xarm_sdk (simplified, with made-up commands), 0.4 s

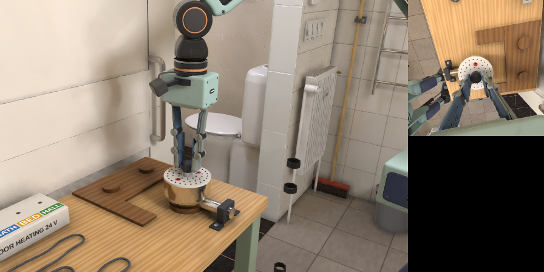R 425 336 109, 0 0 -100, 96 29 0, 27. Camera -114 857 454, 64 -67 -36, -71 -70 4
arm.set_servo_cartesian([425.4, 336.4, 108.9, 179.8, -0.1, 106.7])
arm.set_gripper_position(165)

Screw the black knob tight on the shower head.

arm.set_servo_cartesian([429.2, 334.7, 114.0, 179.1, 0.2, 106.7])
arm.set_gripper_position(228)
